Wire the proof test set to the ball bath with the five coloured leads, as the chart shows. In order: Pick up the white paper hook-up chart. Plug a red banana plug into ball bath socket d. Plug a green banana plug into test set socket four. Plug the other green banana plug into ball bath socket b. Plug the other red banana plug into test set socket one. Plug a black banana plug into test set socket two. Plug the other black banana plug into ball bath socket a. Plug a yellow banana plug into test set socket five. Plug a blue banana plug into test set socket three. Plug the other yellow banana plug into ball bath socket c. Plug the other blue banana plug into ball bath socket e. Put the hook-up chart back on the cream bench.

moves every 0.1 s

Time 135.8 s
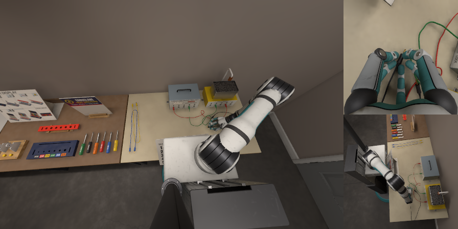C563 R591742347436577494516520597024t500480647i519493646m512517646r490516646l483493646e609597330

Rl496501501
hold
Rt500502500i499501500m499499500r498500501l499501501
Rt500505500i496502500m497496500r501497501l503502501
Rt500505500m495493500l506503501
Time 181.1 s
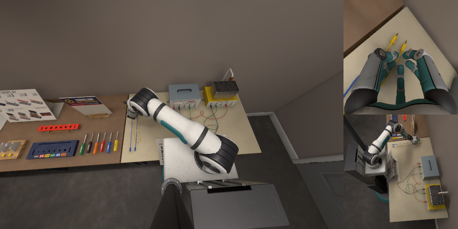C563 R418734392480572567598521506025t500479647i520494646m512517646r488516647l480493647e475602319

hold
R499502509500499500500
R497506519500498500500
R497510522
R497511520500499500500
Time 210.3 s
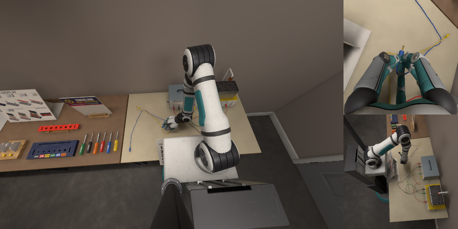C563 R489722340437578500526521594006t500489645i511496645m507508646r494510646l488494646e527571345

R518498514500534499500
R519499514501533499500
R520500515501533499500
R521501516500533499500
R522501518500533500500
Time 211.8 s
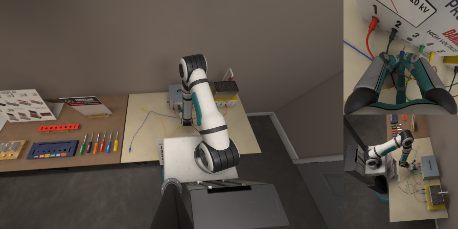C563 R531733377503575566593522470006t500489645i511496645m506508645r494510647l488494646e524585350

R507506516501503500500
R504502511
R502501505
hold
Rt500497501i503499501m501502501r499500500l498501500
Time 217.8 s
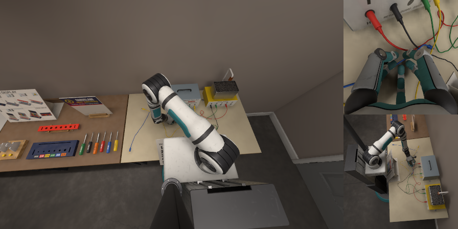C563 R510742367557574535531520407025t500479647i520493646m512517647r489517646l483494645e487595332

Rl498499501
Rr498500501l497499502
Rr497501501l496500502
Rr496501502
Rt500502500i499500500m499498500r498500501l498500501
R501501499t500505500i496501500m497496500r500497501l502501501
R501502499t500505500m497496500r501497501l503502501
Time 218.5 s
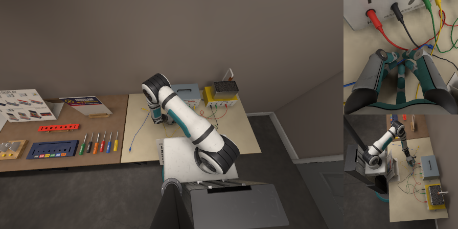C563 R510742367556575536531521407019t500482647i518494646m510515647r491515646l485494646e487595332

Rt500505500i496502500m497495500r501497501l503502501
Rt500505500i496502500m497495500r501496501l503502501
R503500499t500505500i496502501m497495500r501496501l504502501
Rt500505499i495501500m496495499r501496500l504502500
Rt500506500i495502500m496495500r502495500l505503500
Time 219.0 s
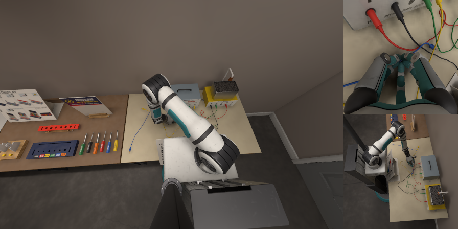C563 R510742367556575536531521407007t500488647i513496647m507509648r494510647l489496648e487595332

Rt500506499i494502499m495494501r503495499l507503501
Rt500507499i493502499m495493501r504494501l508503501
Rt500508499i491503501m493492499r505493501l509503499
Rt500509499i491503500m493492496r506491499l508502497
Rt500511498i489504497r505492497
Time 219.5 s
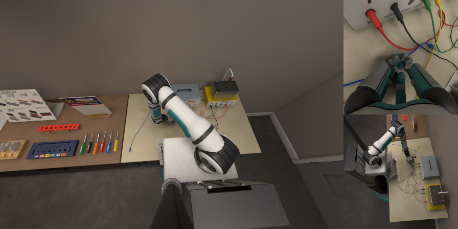C563 R510742367556574536531521407004t500490651i511496652m507507652r496507651l492497651e487595332

Ri490504496m493493496r504494497l507502497
Rt500514493i485506493m490488493r507488494l513505494
R500501497t500519490i478508489m485482489r511483490l520507490
R497501494t500521488i474509486m483479486r514479487l524508487
R492501490
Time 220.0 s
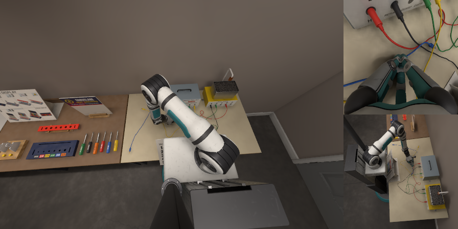C563 R509742365557574536531521407002t500491651i509497651m506507651r496507651l493498651e486595331

R488500486
R485500483
R483500482
R481500480
R481500479
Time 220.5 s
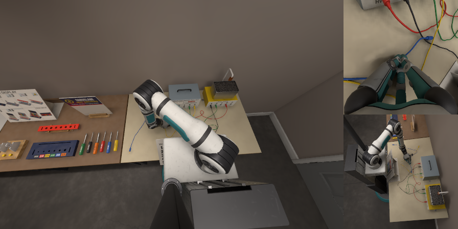C563 R500742356557574536531521407002t500491651i508497651m506507651r496507651l492498651e480595324

R481500480
R481500481
R483500483
R486500486
R491500489
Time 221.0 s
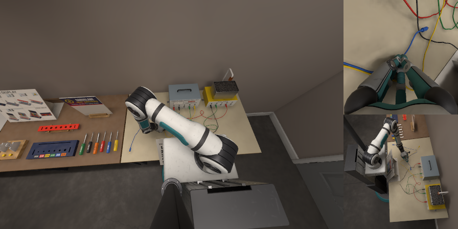C563 R491742348557574536531521407002t500491651i508497651m506507651r496507651l493498651e474596315

R494500493
R497500496
hold
hold
hold
R500499499t500518490i478507488m485481487r513481488l522507488
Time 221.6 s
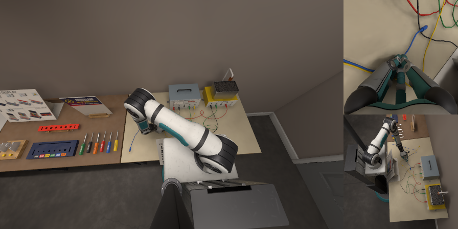C563 R490742346557574536531521407002t500491651i508497651m506507651r496507651l493498651e473596314

R500498499t500509493i488504493m492490492r506490493l511503493
Rt500495497i503499496m501503496r497503496l496498496
R500498499t500494495i511496496m506509496r492509496l488496496
R501495500t500490498i513496497m507511498r491511498l487496498
R501491500t500492499i509498497m504507498r495507498l492497498
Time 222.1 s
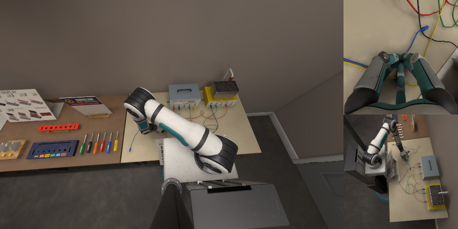C563 R490741346557574536531521407017t500485647i515495648m510514648r490514647l484495647e473594313

R501484499
R501479499r500500499l499500499
R501481499
R501485499
R501490499
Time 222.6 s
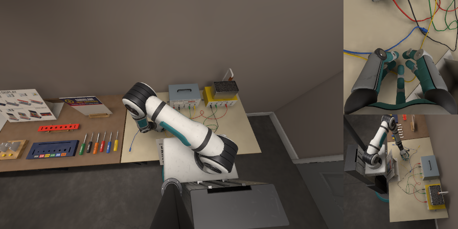C563 R490732346556575536531521407025t500479647i520494647m512517647r488517647l480494646e475586312

R501495499
R501497500
hold
hold
hold
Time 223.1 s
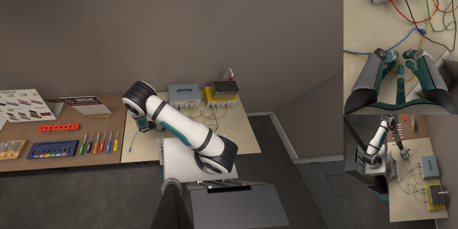C563 R490731346557574536531521407025t500479647i520494647m512517647r488517647l480494646e475585312

R503493501500504500500
R506487503500509500500
R512488506499515501500
R518491509499519501500
R524494513500523500500
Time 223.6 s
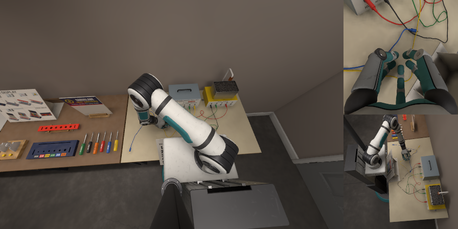C563 R496726350563575520506520402025t500479647i520494647m512517647r488517647l480494646e480581318

R527497515500527500500
R528500516500528501500
R528502516500527501500
R527505514500525501500
R525507512500522501500
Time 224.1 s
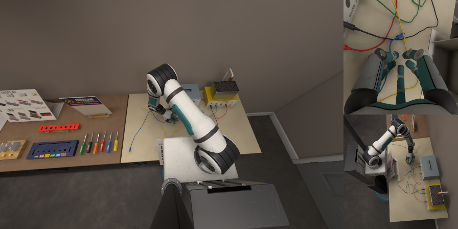C563 R510728357563576487458520412025t500479647i520494647m512517647r488517647l480494646e494585334

R522509508500518500500
R518511505501515500500
R514512501501510500500
R510510499500506500500
R506506498500503500500
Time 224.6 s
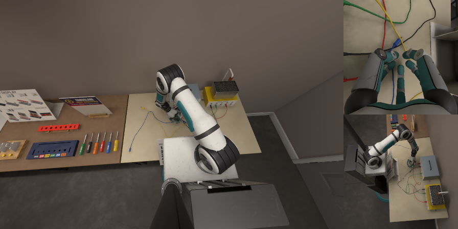C563 R518734359559576473440520423025t500479647i520494647m512517647r488517647l480494646e502591342

R503503499
hold
hold
hold
R515502499500502499500t500498500i502499500m501501500r499502500l498499500
R528505499499503498500
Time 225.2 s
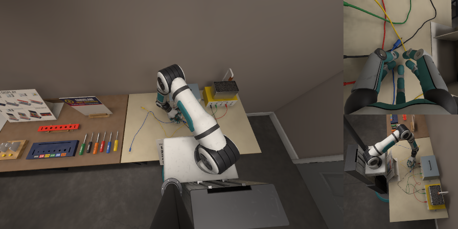C563 R521735359559576473439520424026t500479647i520494647m512517647r488517647l480494646e503592344

R532508498499503498500
R529510499499502498500m501501500
R521510499
R512509498500501499500
R506506498
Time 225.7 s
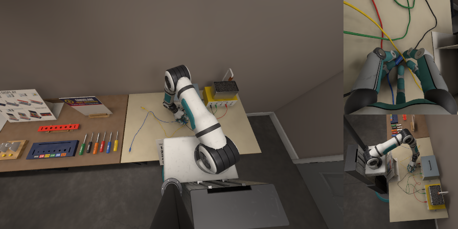C563 R533740358560574469437521425029t500477647i522493647m513518647r487518647l479493646e510597348

R503504499
R502502499
Rr499500500
hold
hold
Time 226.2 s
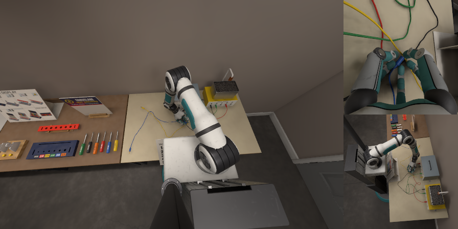C563 R534741358560573469436521426029t500477647i522493647m513518647r488518646l480493646e510598349

Rt500504500i497501500m498497500r501497501l502501501
Rt500508500i493502500m496494500r503495501l505502501
Rt500510500i490503500m494491500r505492501l508503501
Rt500506500i495502500m497495500r500499500l505503500
Rt500505500i494502500m496495500l500502499
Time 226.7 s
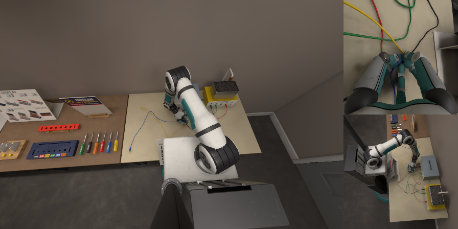C563 R534741358560573469436521426014t500487647i514495647m508511647r491515648l485494648e510598349

Rt500503499i496502498m497496498r503493497l505504497
Rt500506497i492503495m495493495r507489495l509504495
Ri492503495m495493495r507489495l510504496
Rr505492496
Rt500504498i494502497
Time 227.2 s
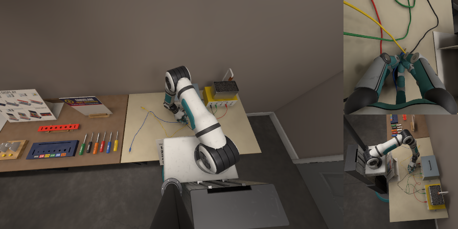C563 R534741358560573469436521426005t500490646i511497646m506508645r494511646l489495646e510599349

hold
Rt500499501i501500501m501501501r499499500l499501500
Rt500502499i497501499m498498499r502495498l504503498
Rt500505497i493502496m496495496r504493495l507504496
Rt500501500i499500500m499500500r500499500l500501500
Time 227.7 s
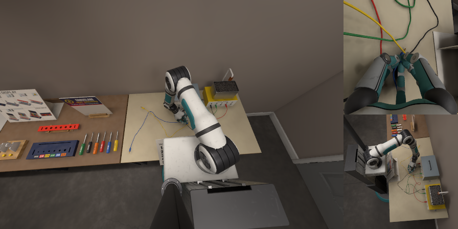C563 R534741358560573469436521426006t500490646i511496646m506508646r494510646l488495646e510599349

Rt500502499i497501498m498498499r502496498l503502498
Rt500505498i493502496m496494497r504492496l507503496
Rt500501500i498501500m500500501r501498500l502502500
R499499499t500499500m500500501l502502500
R496498500500499500500
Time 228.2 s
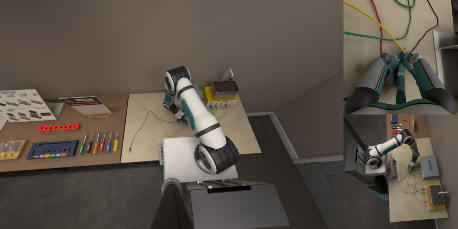C563 R533741358561573469437521426008t500489647i512496648m507509648r493511648l488495647e510599349

R493497500500497500500
R489496499500494500500t500501500
R485496498500490500500
R481496496500485500500
R480496494500481500500
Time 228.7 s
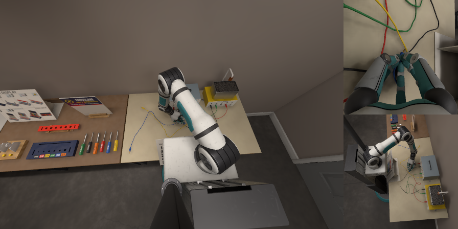C563 R525740358566573481452521415008t500489647i512496648m507509648r493510648l488496647e502597344

R481497493500479501500
R482498493500478501500
R482499493500478500500
R485501492501479500500
R488502493501483500500
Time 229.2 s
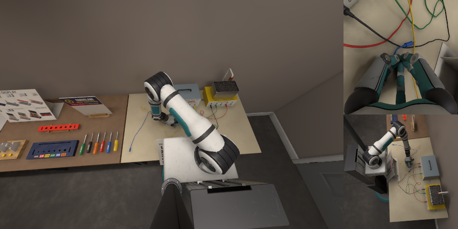C563 R516740355568573509490521403008t500489647i512496648m507509648r493510648l488496647e490594334

R492502495500487500500
R495503497500491500500
R498503498500495500500
R500502498
hold
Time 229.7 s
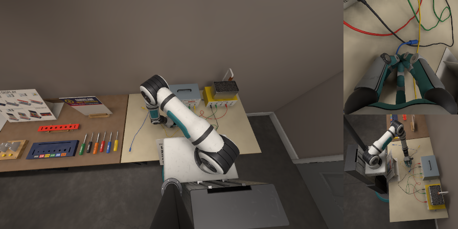C563 R513741354566573517502521402008t500489647i512496648m507509648r493510648l488496647e485595330

hold
hold
R501497500t500500499i499500499m500500499r501499499l501500499
R501495500t500497499i502499499m502503499r499502499l498499499
R503492500500502501500t500493500i505498499m504506499r497504499l495498499
R505489500500505501500t500491500i507498499m505507499r495506499l493498499
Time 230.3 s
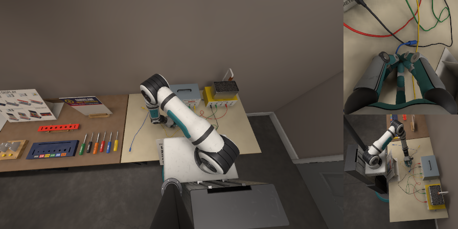C563 R514739354566573516500521402012t500486646i513495647m508511646r492511647l486495646e486593331

R507487501500509500500i506498500l494498500
R510487502500514500500t500497500
R514489504500519501500
R517492505500523501500m500501501
R519496505500524501500
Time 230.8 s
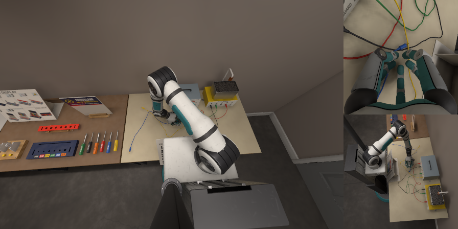C563 R519734356567574496471521407025t500479647i519494647m512517646r488516646l481494646e495589337

R520500504500525501500
R519504503500523501500
R517508503500520501500
R514509502500516501500
R511511501500512501500
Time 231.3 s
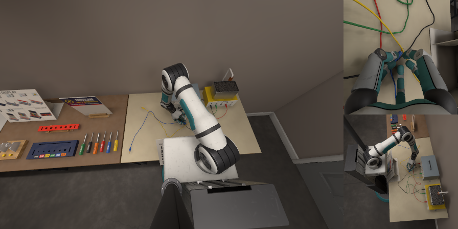C563 R528737357558575470436520426025t500479647i519494647m512517647r488516646l481493646e507593346

R508511499500507500500
R505510499500504500500
R503508499
R503505499
hold
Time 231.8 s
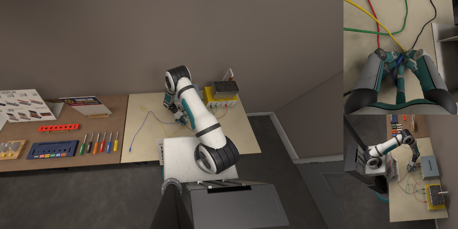C563 R530742357556576465430520431025t500479647i519494647m512517647r489516646l482493646e510598349

hold
R501501498500500500500r498501501l498501501
hold
Rl497501502
R502501498500500500500r497502502l496501502
Rt500502500i498501500m499498500r498500502l498501502
Rt500505500i495502500m497495500r501497501l502502501
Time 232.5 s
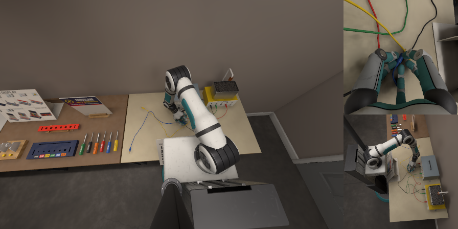C563 R530742357555576466430520431023t500481647i519494647m511516647r490515646l483493646e510598349

Rt500505500l503502501
Rt500505500i495502500m497495500r502496501l504503501
Rt500505500i495502500m496495499r502496500l499501500
Rt500502499i498500499m499498499r500499499l501502499
Rt500504498i493502497m496494497r503494497l507504497
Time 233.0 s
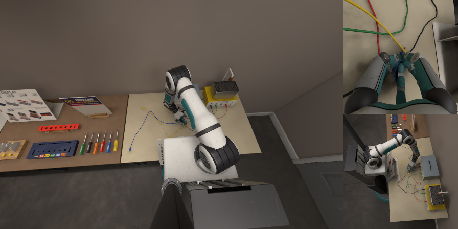C563 R530742357555576466430520431011t500487646i512496647m507510646r492512647l486494647e510598349

Rt500506497i492503496m495493496r505492496l510505496
Ri492503496m495493496r505492496
hold
hold
hold
hold
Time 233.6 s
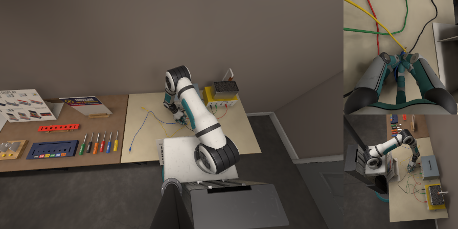C563 R530742357555576466430520431007t500489646i510497646m506508646r494511647l489494647e510598349

hold
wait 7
R500499499
R498499500
R496499500
R495499500
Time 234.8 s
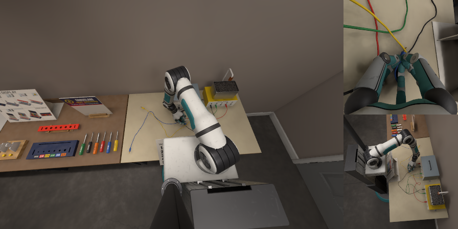C563 R529742357556576465430520431007t500489646i510497646m506508646r494511647l489494647e509598348

R494498500
R494498500
R496497500
R498495499
R499489499
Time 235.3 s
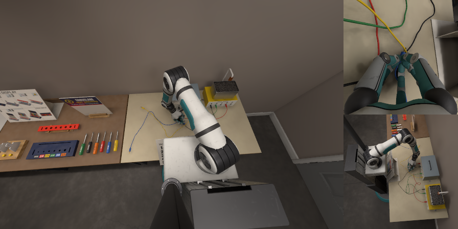C563 R526740357556576466430520431007t500489646i510497646m506508646r494511647l489495647e508598347

R500483499
R501479499
R502479499
R501484500
R501490499
